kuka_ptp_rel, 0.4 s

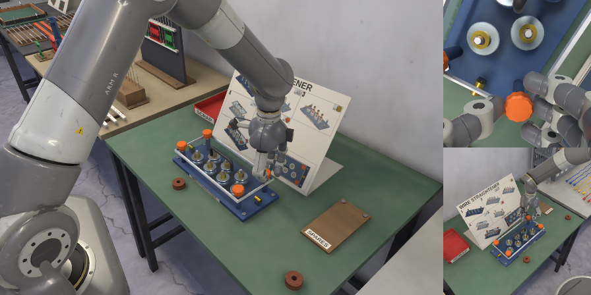R joints -24 39 -9 99 -5 50 -39, 601 174 91, 0 0 -100, 80 60 0, 26, tips 0 -24 176, 30 15 176, 0 26 179, -30 16 176. Torso joints 766. Base. Camera 161 -420 725, 37 71 -60, 88 -48 -4

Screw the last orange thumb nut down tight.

PTP_REL {A1 -8.39, A2 1.32, A3 -11.29, A4 0.38, A5 10.53, A6 1.09, A7 40.37}
GRIP(11.6)
